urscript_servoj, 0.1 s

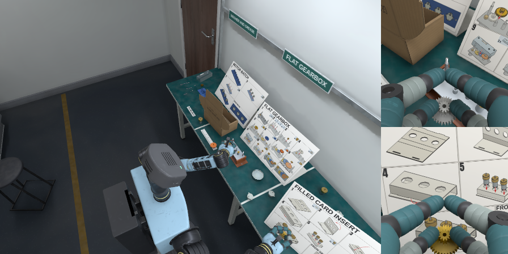R joints -31 52 14 137 17 -33 127, 494 -293 158, 94 16 -31, 17 -99 -1, 0, tips 19 -8 130, 19 7 131, -19 13 131, -19 -14 131. L joints 19 12 -30 116 -37 -103 147, 530 243 144, 62 58 -52, 69 -73 0, 0, tips 19 7 131, 19 -7 131, -19 -14 131, -19 13 131. Torso joints 663. Base. Camera 30 -398 1259, 24 60 -76, 91 -42 -4
servoj([-0.5391, 0.9075, 0.2384, 2.3951, 0.3017, -0.5783, 2.2118]) # right
rq_move(255) # right
set_thumb([0.019, -0.008, 0.130]) # right
set_index([0.019, 0.007, 0.131]) # right
set_middle([-0.019, 0.013, 0.131]) # right
set_ring([-0.019, -0.014, 0.131]) # right
servoj([0.3395, 0.2031, -0.5262, 2.0265, -0.6410, -1.7963, 2.5573]) # left
rq_move(255) # left
set_thumb([0.019, 0.007, 0.131]) # left
set_index([0.019, -0.007, 0.131]) # left
set_middle([-0.019, -0.014, 0.131]) # left
set_ring([-0.019, 0.013, 0.131]) # left
set_torso([0.663])
set_base([0.000, 0.000, 0.0000])

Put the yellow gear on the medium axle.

servoj([-0.5413, 0.9077, 0.2396, 2.3956, 0.3024, -0.5757, 2.2111]) # right
set_index([0.019, 0.007, 0.130]) # right
set_middle([-0.019, 0.010, 0.130]) # right
set_ring([-0.019, -0.011, 0.131]) # right
servoj([0.4416, -0.0359, -0.5353, 1.7264, -0.8854, -1.8629, 2.6710]) # left
set_thumb([0.019, 0.006, 0.131]) # left
set_index([0.019, -0.004, 0.131]) # left
set_middle([-0.019, -0.011, 0.131]) # left
set_ring([-0.019, 0.010, 0.131]) # left
set_base([0.000, 0.000, 0.0001])
